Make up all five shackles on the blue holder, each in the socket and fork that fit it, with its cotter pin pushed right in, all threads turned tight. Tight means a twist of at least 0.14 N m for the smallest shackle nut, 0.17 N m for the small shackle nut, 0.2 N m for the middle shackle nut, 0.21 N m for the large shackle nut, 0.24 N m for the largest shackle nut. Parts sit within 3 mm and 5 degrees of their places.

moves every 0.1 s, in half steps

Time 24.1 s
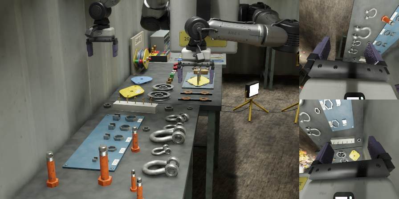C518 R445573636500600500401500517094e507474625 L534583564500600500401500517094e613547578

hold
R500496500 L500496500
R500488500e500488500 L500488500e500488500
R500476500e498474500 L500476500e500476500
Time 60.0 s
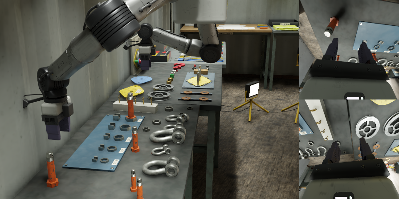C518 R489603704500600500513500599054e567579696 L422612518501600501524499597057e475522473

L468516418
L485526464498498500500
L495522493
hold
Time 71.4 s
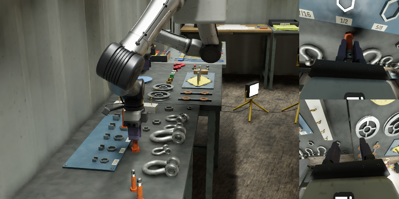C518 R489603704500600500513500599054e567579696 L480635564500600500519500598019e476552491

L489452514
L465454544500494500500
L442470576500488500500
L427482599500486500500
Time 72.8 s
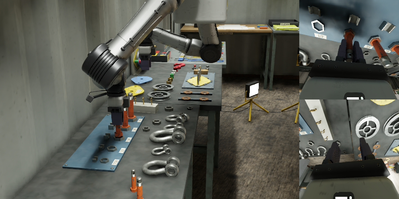C518 R489603704500600500513500599054e567579696 L463629587500600500508500600019e463555509

L500504498
L502508498
L502512500
L500512502
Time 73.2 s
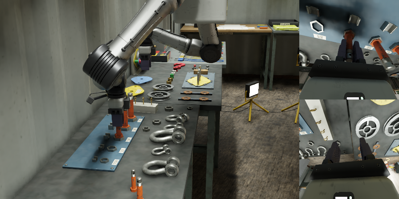C518 R489603704500600500513500599054e567579696 L463631587500600500508500600019e464556510

L500514500
L500512498
L500506500
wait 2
L500502500500500500522
hold
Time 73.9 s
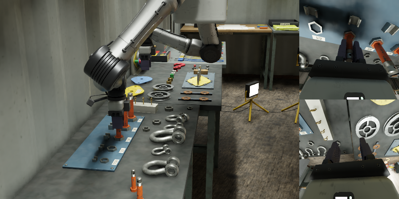C518 R489603704500600500513500599054e567579696 L463633587500600500508500600019e465557510

hold
hold
hold
hold
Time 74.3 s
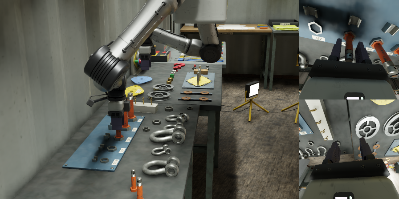C518 R489603704501600500513500599054e567579696 L463633587500600500508500600041e465557510

hold
hold
L500482500
L500450500
L501426486500498500509
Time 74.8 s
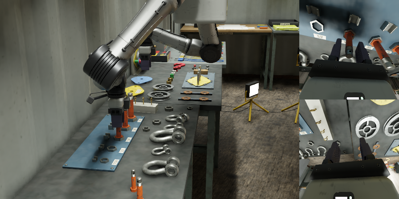C518 R489603704500600500513500599054e567579696 L463628587500600500508500600041e464556509

L508420463500492500500e496460450
L515442428500486500500e516454424
L524476393500482500500e545454399
L531502368500478500500e568450387
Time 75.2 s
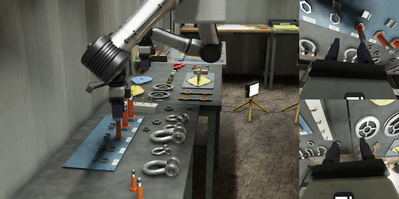C518 R489603704500600500513500599054e567579696 L466616573500600501500499600050e467547494

L533510360500476500500e578442389
L530510361500474500500e580432400
L530512363500474498500e579426412
L532510362500476498500e579422424
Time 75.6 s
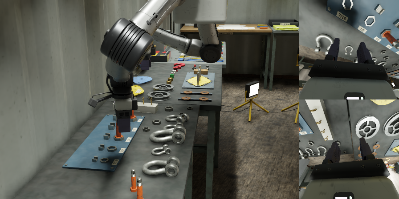C518 R489603704500600500513500599054e567579696 L472618543500600501481499598050e484533472

L530510361498476500500e572420435
L530510361498474500500
L530510363500474500500
L530510363500476500500
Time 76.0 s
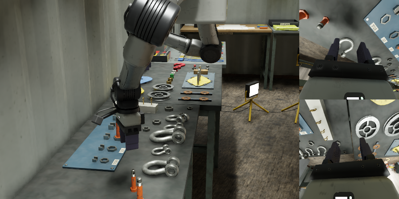C518 R489603704500600500513500599054e567579696 L479621514500600501464500593050e499516460

L530510363500476500500
L528510373500478500500
L525508389500480500500
L519506416500484500500
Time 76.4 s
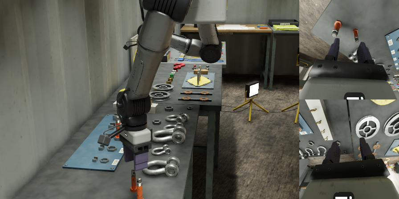C518 R489603704500600500513500599054e567579696 L484623487500600501449499586050e507504457

L514504444498490500500
L506502469
L502500488500498500500
hold
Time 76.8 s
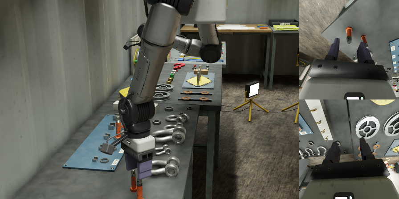C518 R489603704500600500513500599054e567579696 L486623479500600501445500583050e509502456

hold
hold
hold
L500524502
L500546502
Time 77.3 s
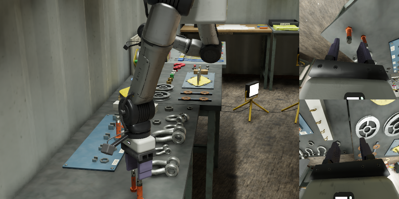C518 R489603704500600500513500599054e567579696 L486625479500600501444500583050e508503456

L502558502
L500554500
L500542500
L500528500
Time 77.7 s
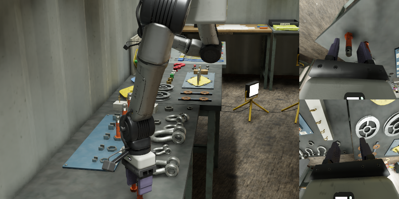C518 R489603704500600500513500599054e567579696 L486636480500600501445500583050e505513458

L500514498
hold
hold
L500498500500500500460
L500500500500500500460
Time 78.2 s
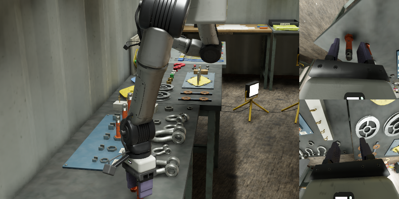C518 R489603704500600500513500599054e567579696 L487637480500600501445500583050e504514459

L498500500500500500460
L500500500500500500460
L500500500500500500461
hold
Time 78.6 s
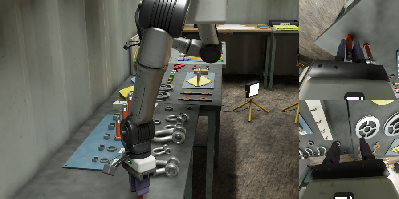C518 R489603704500600500513500599054e567579696 L487638480500600501445500583017e504514459

hold
hold
hold
hold
L500476500
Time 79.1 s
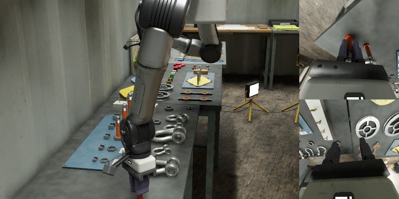C518 R489603704500600500513500599054e567579696 L487637480501600501445500583016e504514459

L500450502
L496422507500504500500
L492412521500510500500
L485422542500518500500
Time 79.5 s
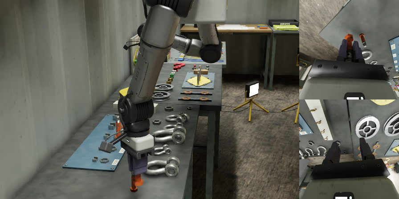C518 R489603704500600500513500599054e567579696 L486623482500600500447500585016e508503456

L479446565500526500500
L469476592500536500500
L461498608500544500500
L457510620500548500500e447572520
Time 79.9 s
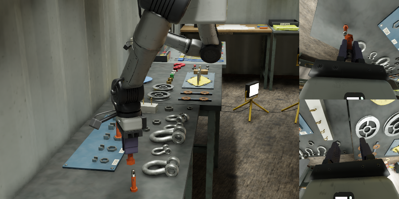C518 R489603704501600500513500599054e567579696 L479617502500600500474500597016e506506457

L458514624500550500500e435580530
L456516624500550500500
L458518624500550498500
L458516624502550498500
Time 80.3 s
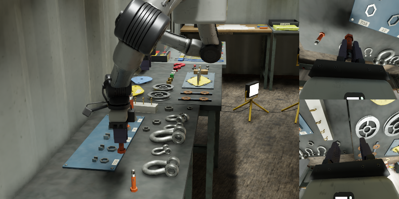C518 R489603704501600500513500599054e567579696 L471620525501600500507500600016e491523465

L456514626502550500500
L456516624500550500500e416570579
L459518620500550500500e417562587
L465524603500542500500e432552582
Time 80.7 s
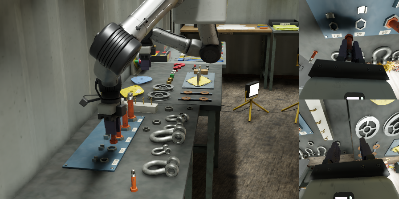C518 R489603704500600500513500599054e567579696 L461624555501600500546500589016e474538481

L474534578500532500500e453542570
L485538544502518500500
L495536515
L502524498500500500500
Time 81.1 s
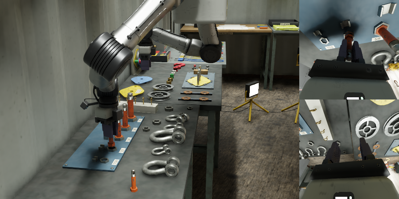C518 R489603704500600500513500599054e567579696 L458631563501600500556499583016e468545492

L500508498
hold
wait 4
L502502500
L502506500
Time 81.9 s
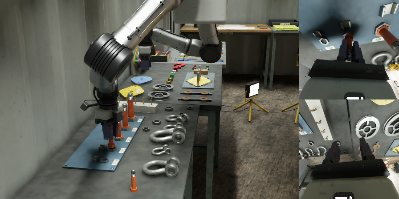C518 R489603704500600500513500599054e567579696 L458632563501600500556500583016e469546492

L502510500
L500512500
L500512500
L498510498
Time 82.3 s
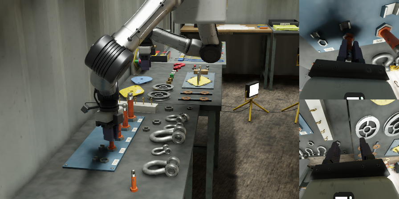C518 R489603704500600500513500599054e567579696 L459635563501600500556499583016e469547493

hold
hold
L500500500
hold
L500500500500500500522
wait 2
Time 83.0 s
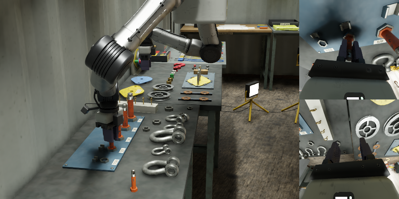C518 R489603704500600500513500599054e567579696 L458636562501600500556499583016e469548493

hold
hold
hold
L500496500
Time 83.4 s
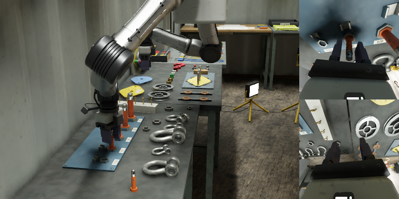C518 R489603704500600500513500599054e567579696 L458636562501600500556499583038e469548493

L500472500
L500442498500500500510
L506424483
L514426462500502500500
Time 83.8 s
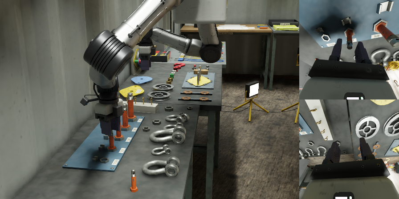C518 R489603704500600500513500599054e567579696 L459625561501600500556499583042e469543489

L525456428500504500500e531444437
L535490399500506500500
L543510380500506500500
L543514378500506500500
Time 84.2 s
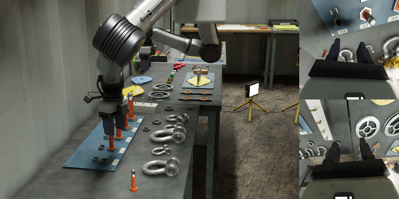C518 R489603704500600500513500599054e567579696 L465621542501600500559500581048e479531474

L543514378500506500500
L543514378500508500500
L543514378500508500500
L541514382500506500500
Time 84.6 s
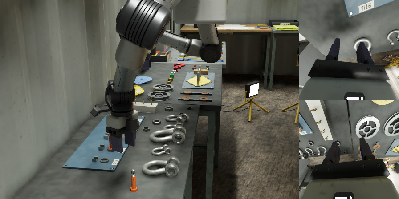C518 R489603704500600500513500599054e567579696 L475624516501600500563499578048e494519463

L535512397500504500500
L529510416500504500500
L520506443
L511504466498502502500
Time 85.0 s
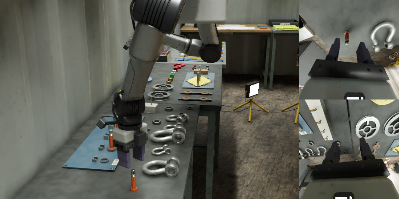C518 R489603704500600500513500599054e567579696 L481626498501600500565499576048e502511459

L505502487
L503502496500500500500
L500500500
hold
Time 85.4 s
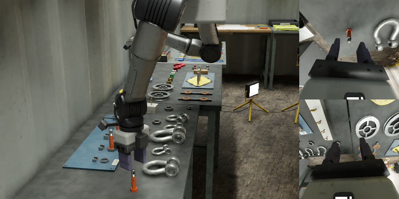C518 R489603704500600500513500599054e567579696 L482626496500600500566500575048e502510458

hold
L500522500
L500546500
L502558502
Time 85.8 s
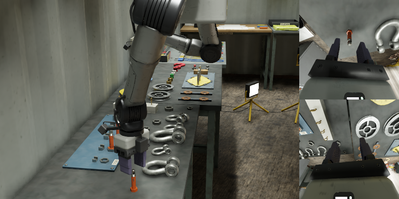C518 R489603704500600500513500599054e567579696 L482631496500600500565500576048e501514460

L500554500e474540517
L500542500
L498528500
L502514498
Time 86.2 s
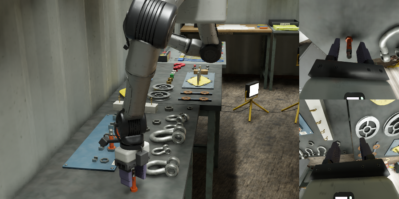C518 R489603704500600500513500599054e567579696 L481639496500600500566500576048e497521462

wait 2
L500500502500500500460
L500500500500500500460
L500500500500500500460
hold
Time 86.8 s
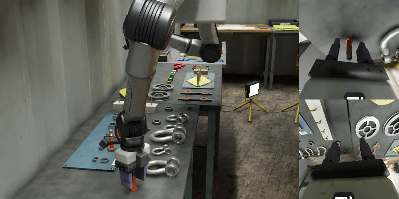C518 R489603704500600500513500599054e567579696 L482640496500600500566500576044e497521463

L500500500500500500460
L500500500500500500466
hold
hold
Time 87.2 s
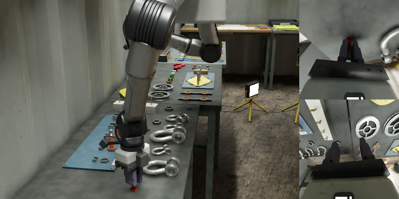C518 R489603704500600500513500599054e567579696 L482640496500600500565500576013e497521463

hold
hold
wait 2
L488484518500488500500
L473468541500474500500
